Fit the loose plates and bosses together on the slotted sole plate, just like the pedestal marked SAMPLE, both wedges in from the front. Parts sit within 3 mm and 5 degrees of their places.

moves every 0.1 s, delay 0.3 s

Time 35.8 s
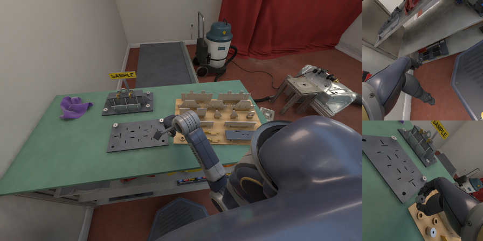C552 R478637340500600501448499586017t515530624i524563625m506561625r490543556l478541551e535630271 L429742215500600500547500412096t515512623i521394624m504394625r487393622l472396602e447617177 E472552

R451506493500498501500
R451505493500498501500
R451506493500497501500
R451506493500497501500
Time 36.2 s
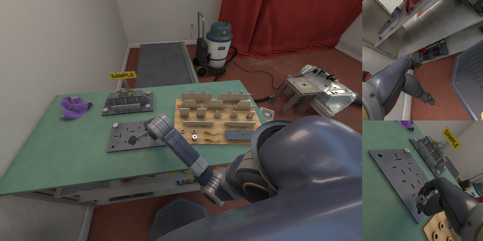C552 R458640338501600500446500584017t515530624i524563625m506561625r490543556l478541551e528630277 L429742215500600500547500412096t515512623i521394624m504394625r487393622l472396602e447617177 E472552

R451505493501498501500
R451505493501498501500
R453505493500497500500
R454505493
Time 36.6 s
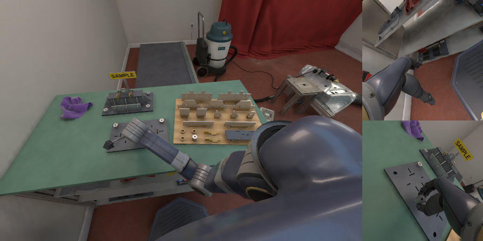C552 R436643335500600500442500582017t515530624i524563625m506561625r490543556l478541551e517626283 L430742215500600500547500412096t515512623i521394624m504394625r487393622l472396602e447617177 E472552

R459504494500498501500
R467503495
R479502497500499501500
R492500498
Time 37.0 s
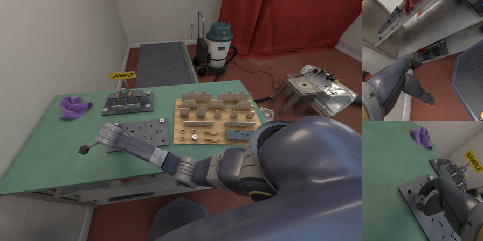C552 R412646331501600500439500579017t515530624i524563625m506561625r490543556l478541551e500618289 L430742215500600500547500412096t515512623i521394624m504394625r487393622l472396602e447617177 E472552

hold
hold
hold
hold
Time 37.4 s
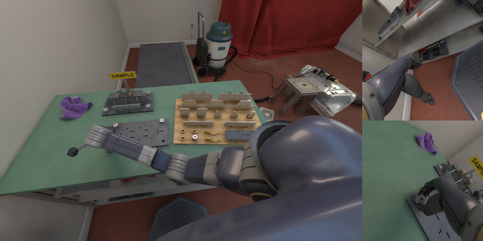C552 R406646330500600500439500579017t515530624i524563625m506561625r490543556l478541551e496615289 L430742215500600500547500412096t515512623i521394624m504394625r487393622l472396602e447617177 E472552

hold
R502499500
hold
R502499500
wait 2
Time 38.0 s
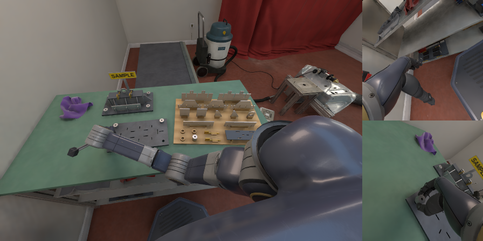C552 R406646330500600500439500579017t515530624i524563625m506561625r490543556l478541551e496615289 L430742215500600500547500412096t515512623i521394624m504394625r487393622l472396602e447617177 E472552

hold
R502500500502500501500t503517495
R503501500503500501500
R502502499502500500500
R501504500
R501505500
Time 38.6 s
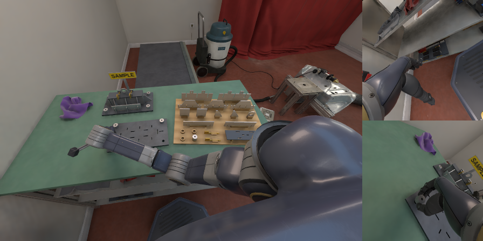C552 R407647331500600502439498579017t515530624i524563625m506560625r490543556l478541551e497616289 L430742215500600500547500412096t515512623i521394624m504394625r487393622l472396602e447617177 E472552

R502505500
R502504499
R502505499
R501507500
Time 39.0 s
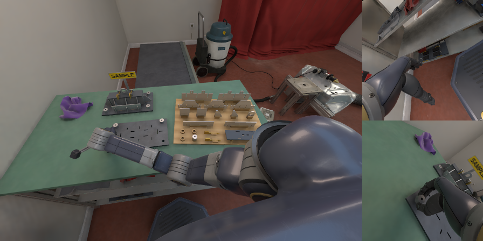C552 R407649331500600503439497579017t516529624i524563625m506560625r490543556l478541551e498616289 L430742215500600500547500412096t515512623i521394624m504394625r487393622l472396602e447617177 E472552

R500504500t501517495
R501501499
hold
hold
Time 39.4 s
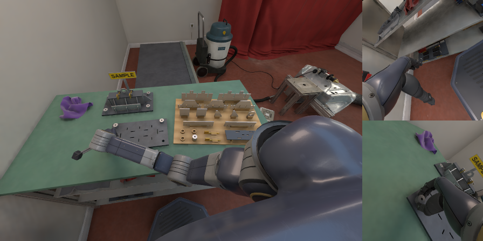C552 R407651331500600503439497579017t516529624i524562625m506560625r490543556l478541551e498617288 L430742215500600500547500412096t515512623i521394624m504394625r487393622l472396602e447617177 E472552

Rt500510498i499495499m500496499
Rt500501500i500499500m500499500
Rt500499500i500501500m500501500
Rt500498500i500503500m500503500
Rt500497500i500504500m500504500
Rt500494500i500507500m500510500r500499502l500499501
Rt500493500i500505500r500498504
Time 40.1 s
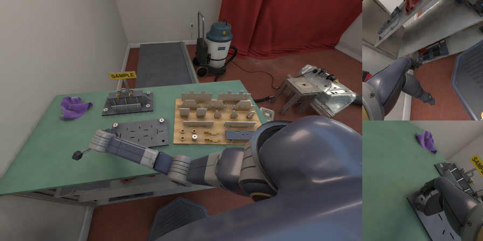C552 R406651331500600503439497579019t516528625i524563626m506561626r490543556l478541551e498617289 L430742215500600500547500412096t515512623i521394624m504394625r487393622l472396602e447617177 E472552

Rt500493500r500499503l501498505
Rt500494500r500499506l501499504
hold
R502492500l500500502
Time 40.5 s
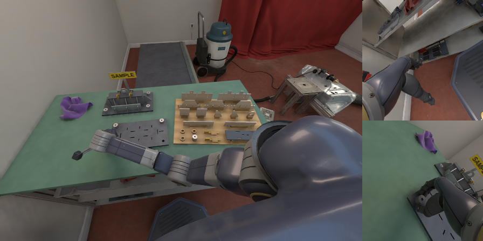C552 R406651331500600503439497579030t515524624i524570625m506569625r490542558l478541552e498617289 L430742215500600500547500412096t515512623i521394624m504394625r487393622l472396602e447617177 E472552

R502474500r500500502
R506460501t500502500r500500502l500500502
R518459502t500504500
R530469503500501500500r500500502l500500502
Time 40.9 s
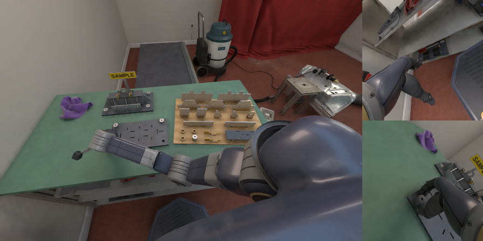C552 R407649331500600503439498579037t515519624i524570626m506571625r490541564l479539557e497616289 L430742215500600500547500412096t515512623i521394624m504394625r487393622l472396602e447617177 E472552

R541487504500502500500
R548499505499502500500
R550503505499502500500
R549505505499502499500
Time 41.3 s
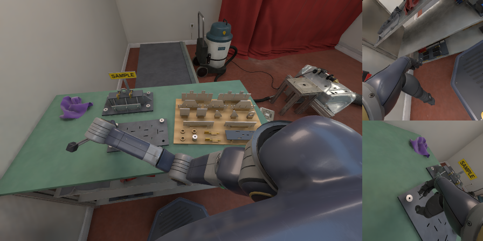C552 R414634332499600503439497579034t515522624i524570626m506571625r491541565l478539558e499617290 L430742215500600500547500412096t515512623i521394624m504394625r487393622l472396602e447617177 E472552

R549506505499502499500
R549505505500502500500
R549504505500502499500
R549504504499502499500
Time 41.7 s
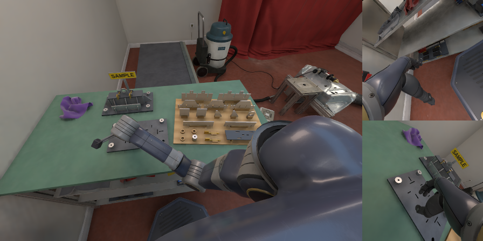C552 R437635334499600502442498581033t515523624i524570626m506571625r491541566l478539559e516626284 L430742215500600500547500412096t515512623i521394624m504394625r487393622l472396602e447617177 E472552

R548505505499502500500
R548505505500502500500
R548505505500502499500
R549505504499502499500
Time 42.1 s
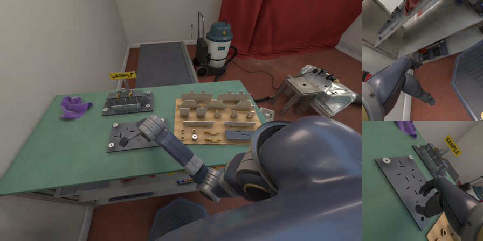C552 R459637336499600502444498583033t515523624i524570626m506571625r491541566l478539559e529630276 L429742215500600500547500412096t515512623i521394624m504394625r487393622l472396602e447617177 E472552

R549505504499502500500
R548504505500502500500
R548504505500502500500
R547505505499502499500
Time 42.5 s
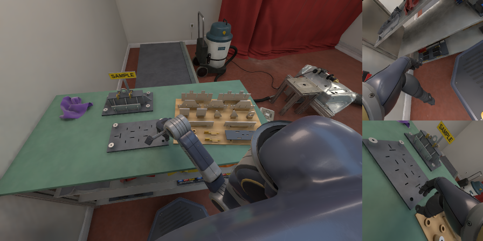C552 R478639339500600501447499585033t515523624i524570626m506571625r491541566l478539559e537630269 L429742215500600500547500412096t515512623i521394624m504394625r487393622l472396602e447617177 E472552

R545505505499502499500
R540504504500502500500
R533503503
R523502502
